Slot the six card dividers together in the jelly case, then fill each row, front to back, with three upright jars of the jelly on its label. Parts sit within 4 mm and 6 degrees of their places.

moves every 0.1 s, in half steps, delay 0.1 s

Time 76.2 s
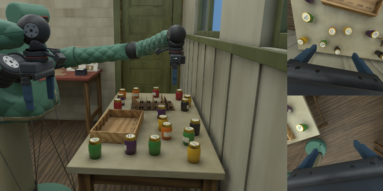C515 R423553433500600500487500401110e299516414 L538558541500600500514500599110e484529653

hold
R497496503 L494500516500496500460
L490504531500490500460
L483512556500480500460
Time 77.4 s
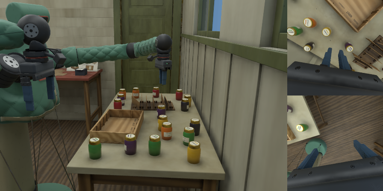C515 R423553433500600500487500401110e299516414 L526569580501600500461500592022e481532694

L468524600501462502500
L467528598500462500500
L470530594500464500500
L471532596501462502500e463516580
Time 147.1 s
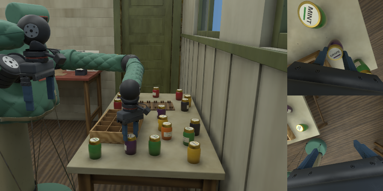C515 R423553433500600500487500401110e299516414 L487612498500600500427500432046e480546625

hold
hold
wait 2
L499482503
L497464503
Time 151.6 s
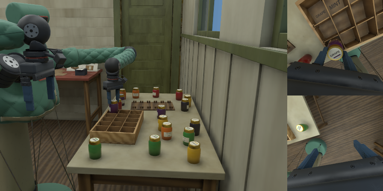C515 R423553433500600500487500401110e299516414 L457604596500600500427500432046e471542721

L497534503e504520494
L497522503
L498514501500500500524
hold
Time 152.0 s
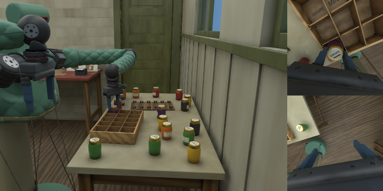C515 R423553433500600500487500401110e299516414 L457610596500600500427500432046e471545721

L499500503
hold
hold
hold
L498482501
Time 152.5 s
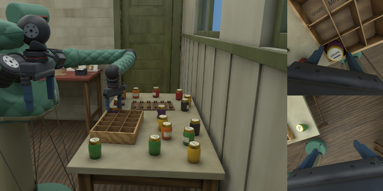C515 R423553433500600500487500401110e299516414 L457610596500600500427500432070e471545721

L499468503
L506458504
L519458504
L548472509
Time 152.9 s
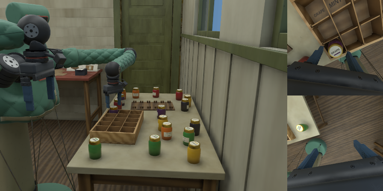C515 R423553433500600500487500401110e299516414 L458604597500600500427500432070e471542722

L576490514e494498511
L596498519e494500511
L606498521e496500506
L607496520e499502503
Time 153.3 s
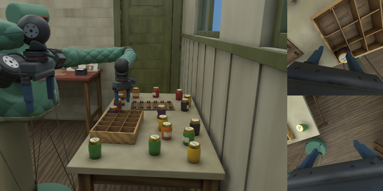C515 R423553433500600500487500401110e299516414 L476602599500600500427500432070e469541726

L607498520e502504495
Re513510494 L609498519e505504491
L607498518e508506488
Re513504494 L609496519e510502483
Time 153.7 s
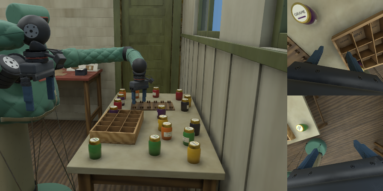C515 R423553433500600500487500401110e299515414 L500602603499600500427499432070e469541725

L605500519e511506480
L591498517e513506475
L578494513
L551498510
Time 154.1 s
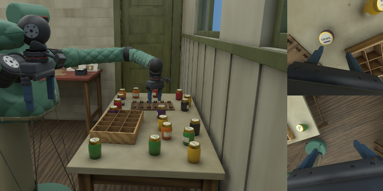C515 R423553433500600500487500401110e299516414 L522602607499600500427499432070e471541722

L530496509
L513496505
hold
L498498501499500498500
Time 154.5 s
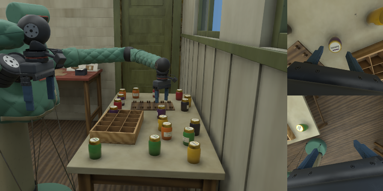C515 R423553433500600500487500401110e299515414 L528602608500600500427500432070e471541721

hold
L499500503
L499508503
L498520501
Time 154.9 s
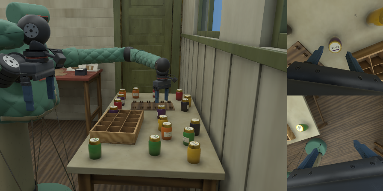C515 R423553433500600500487500401110e299516414 L528602608500600500427500432070e471542721

L498532501
L498540501
L499536503
L499522503
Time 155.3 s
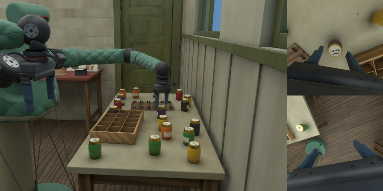C515 R423553433500600500487500401110e299516414 L528610608500600500427500432070e472546721

hold
L496500502
L496498502500500500460
L499498503500500500460
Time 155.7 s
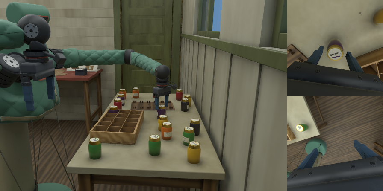C515 R423553433500600500487500401110e299515414 L528612608500600500427500432070e472546721

L499498503500500500460
L499498503500500500460
L499496503500500500490
L499496503500500500490
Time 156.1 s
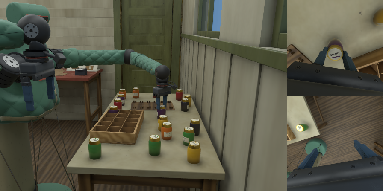C515 R423553433500600500487500401110e299516414 L528612608500600500427500432046e472546721

L498496501500500500490
hold
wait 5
L497486503
L497470503
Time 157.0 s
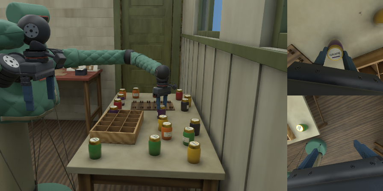C515 R423553433500600500487500401110e299516414 L528612608500600500427500432046e472546721

L495444502
L488422499e502466495
L476410495e503460492
L461412491e499462498
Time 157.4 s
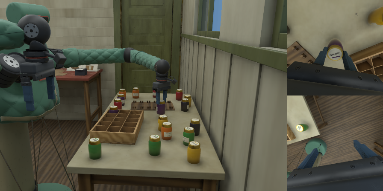C515 R423553433500600500487500401110e299515414 L527600607500600500427500432046e471539722

L440432487
L423458484
L410478481
L403492480
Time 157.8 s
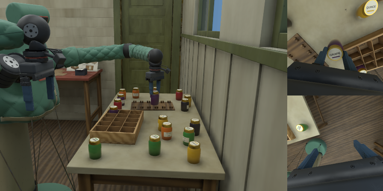C515 R423553433500600500487500401110e299516414 L513587604501600500427501432046e470534723

L401496479
L403496478e505496491
L403498480e506494489
L406498481e508496483
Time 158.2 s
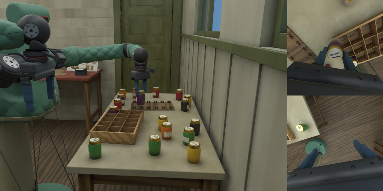C515 R423553433500600500487500401110e299516414 L491587599501600500427501432046e470533723

L418498484
L434498485
L454498490
L474496496
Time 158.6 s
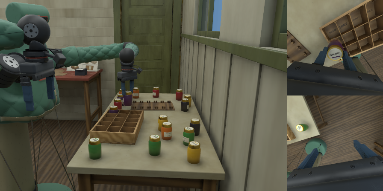C515 R423553433500600500487500401110e299516414 L475587595500600500427500432046e471532721

L487496499
L495496502
hold
hold
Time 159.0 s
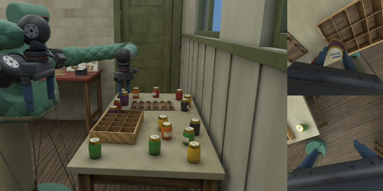C515 R423553433500600500487500401110e299516414 L473587594500600500427500432046e471532720

L497508503
L497522503
L499542503
L499554503
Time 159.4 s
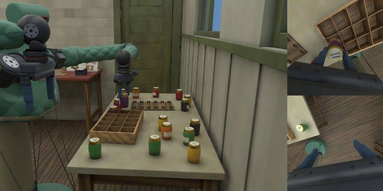C515 R423553433500600500487500401110e299516414 L473593594500600500427500432046e471536721

L498558501
L498556501e505530496
Re513510494 L497548503e504524494
L496540502e505526496
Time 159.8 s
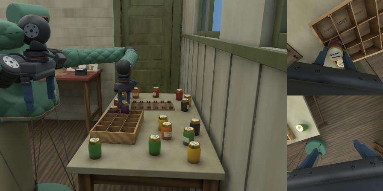C515 R423553433500600500487500401110e299517414 L473606594500600500427500432046e472542720

L499526503e503516492
L499518503500500500524
L499506503
hold
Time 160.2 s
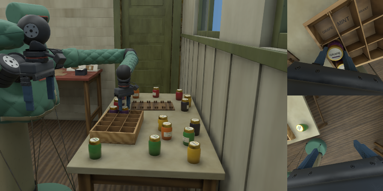C515 R423553433500600500487500401110e299516414 L473610594500600500427500432052e472544720

hold
L498498501
hold
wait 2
L499484503
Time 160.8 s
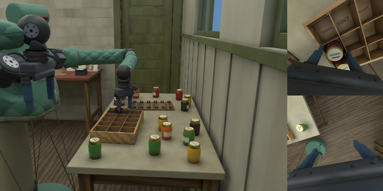C515 R423553433500600500487500401110e299516414 L473611594500600500427500432070e472544720

L498470505
L496460515
L492458532
L488468562
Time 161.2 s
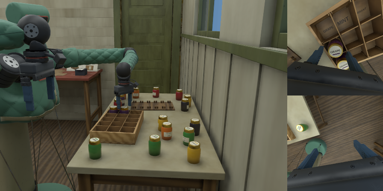C515 R423553433500600500487500401110e299516414 L473604596500600500427500432070e470541724

L484486588
L483496600e446500590
L482498602e440500590
Re515510493 L483498604e431502590
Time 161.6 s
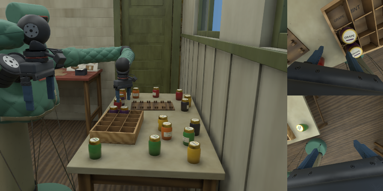C515 R423553433500600500487500401110e299515414 L470602615500600500427500432070e458541744

L483498604e426506590
L483500604e421506583
Re515514493 L483498604e414502582
L482498607e409508580
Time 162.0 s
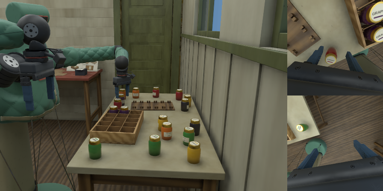C515 R423553433500600500487500401110e299517414 L466602637500600500427500432070e439541763

Re511500495 L482494607e401504577
L482500607e400506571
L484500601e402510561
L485496585e415506549
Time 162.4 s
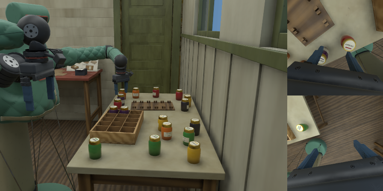C515 R423553433500600500487500401110e299516414 L462602660500600500427500432070e416542780

L488500571e428504539
L491498550
L494498531
L498498514
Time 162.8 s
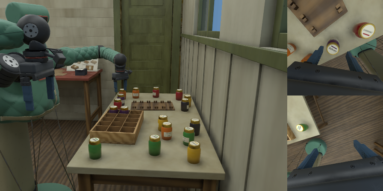C515 R423553433500600500487500401110e299516414 L460602673500600500427500432070e403543786

hold
L499498503
hold
hold
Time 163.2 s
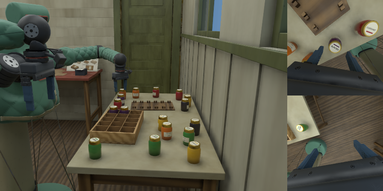C515 R423553433500600500487500401110e299516413 L460602675500600500427500432070e403543786

L498508501
L498522501
L501536502
L501542502
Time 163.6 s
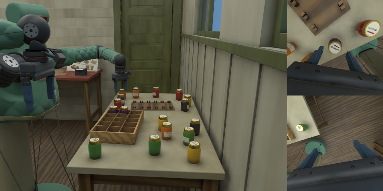C515 R423553433500600500487500401110e299516414 L460605674500600500427500432070e403544786

L499534503499500498500
L496522502
hold
L498502501
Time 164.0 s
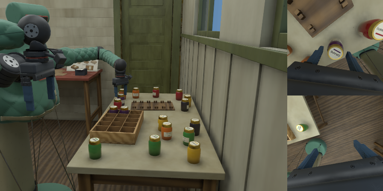C515 R423553433500600500487500401110e299516414 L460612674500600500427500432070e403546786

L499498503500500500460
L499498503500500500460
L499498503500500500460
L498498501498500501460
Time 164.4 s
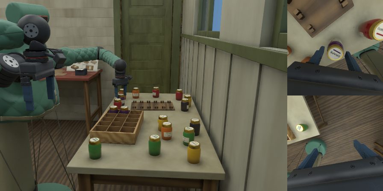C515 R423553433500600500487500401110e299516414 L461612674501600500427500432047e403546786

L498498501498500501490
L498498501500500500490
L498498501500500500490
hold
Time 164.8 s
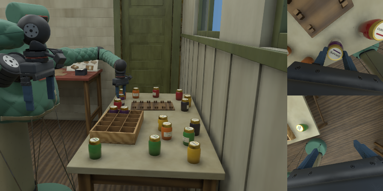C515 R423553433500600500487500401110e299516414 L461612674500600500427500432046e403546786

hold
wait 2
L499486503
L498468501
L498440496
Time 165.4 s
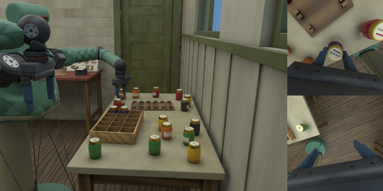C515 R423553433500600500487500401110e299516414 L461610674500600500427500432046e403545786

L502416490e516474491
L508410474
L515414456
L523440433
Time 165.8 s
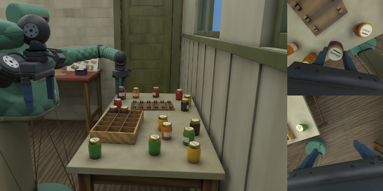C515 R423553433500600500487500401110e299516413 L462593670500600500427500432046e410540783

L528466415
L532484405
L533492402e609484421
L531496403e600484420
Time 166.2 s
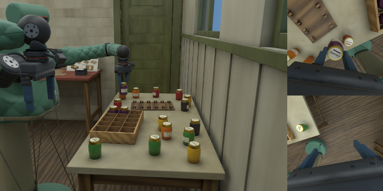C515 R423553433500600500487500401110e299516414 L469587651500600500427500432046e432536769

L530496401e597484413
L531496403
L533496402
L533498402
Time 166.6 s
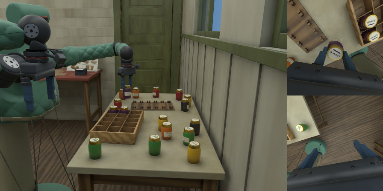C515 R423553433500600500487500401110e299516414 L476587629500600500427500432046e452534750

L532498400
L532496400e569492399
L532496405499500498500
L527494418
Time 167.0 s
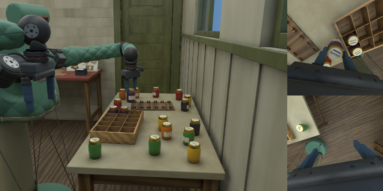C515 R423553433500600500487500401110e299516414 L484587607500600500427500432046e467532729

L522496436
L514494459
L508496474
L502496490
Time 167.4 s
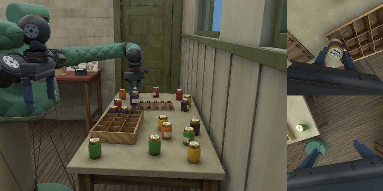C515 R423553433500600500487500401110e299516414 L488587594500600500427500432046e472532719

hold
hold
L499508503
L500522500
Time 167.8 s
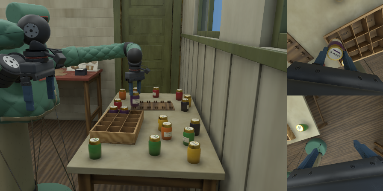C515 R423553433500600500487500401110e299516414 L489587593500600500427500432046e472533718

L500540500
L498554501e506526493
L497558503
L499556503
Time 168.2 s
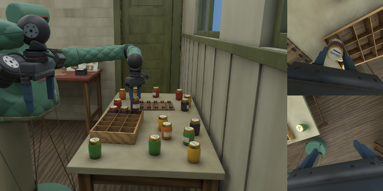C515 R423553433500600500487500401110e299516414 L489598592500600500427500432046e473538718

L498550501
L498540501
L497528503
L497516503500500500524
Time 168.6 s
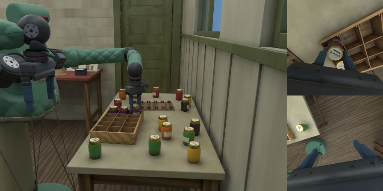C515 R423553433500600500487500401110e299516414 L489609592500600500427500432046e473543717

L499506503
L498500501
hold
hold
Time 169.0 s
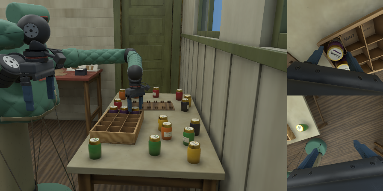C515 R423553433500600500487500401110e299516414 L489610592500600500427500432070e473544717

hold
L499484503
L497468499
L490450483
L483444462e517470460
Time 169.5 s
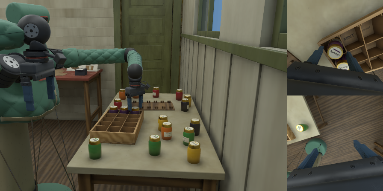C515 R423553433500600500487500401110e299516414 L489606592500600500427500432070e474541716

L473458435
L465476411
L462490399
L462496399
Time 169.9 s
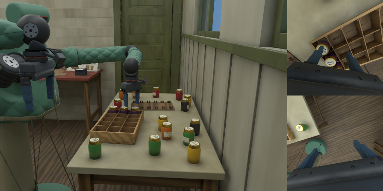C515 R423553433500600500487500401110e299516414 L483599575500600500427500432070e480537698

L460498400e525500388
L458496401
L458494401
L459496398
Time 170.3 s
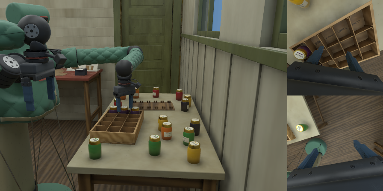C515 R423553433500600500487500401110e299516414 L474599553500600500427500432070e484537676

L460498400
L460498400
L459498398
L460496400
